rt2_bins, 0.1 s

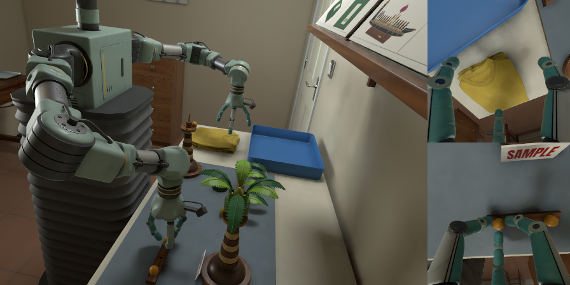R 390 -298 43, 0 -1 -100, -55 -83 1, 27, tips 0 -22 146, 19 11 146, -19 11 147. L 480 362 139, 0 0 -100, 0 -100 0, 142, tips 0 82 147, 71 -41 147, -71 -41 147. Base. Camera 571 -909 648, -12 89 -43, 98 18 10

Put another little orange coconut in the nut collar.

0 128 128 128 128 128 128 222 128 128 128 128 128 128 128 128 128 128 128 128 128 128 128 0 128 128 128 128 128 128 128 128 128 128 128 128
